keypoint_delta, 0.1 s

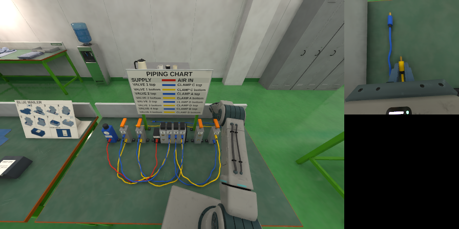R 413 748 657, 42 91 1, 3 0 -100, 14. Base. Camera 763, 0 68 73, 100 0 0

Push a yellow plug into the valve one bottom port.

R501504500500500487499500514 B500500500
